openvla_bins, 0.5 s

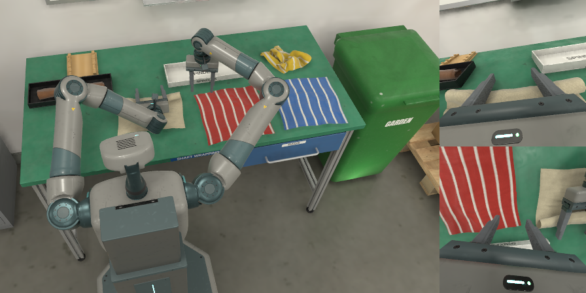R -76 -248 1747, -5 60 80, -100 -4 -2, 72. L -313 -251 1815, -23 -61 76, 97 -16 17, 99. Base. Camera 2195, 5 -60 -80

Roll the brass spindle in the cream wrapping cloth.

128 128 128 128 128 128 143 132 140 116 128 129 131 197 128 128 128
